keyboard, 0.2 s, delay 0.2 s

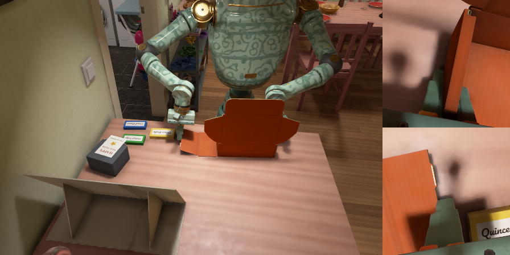R -58 789 918, -10 97 -21, -99 -10 0, 0. L 337 806 882, 0 92 -40, -100 2 4, 9. Base. Camera 826, -1 63 78, 100 1 0

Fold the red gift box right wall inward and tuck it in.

R> d14 r14 s1 k1 e1 l7 L> x2
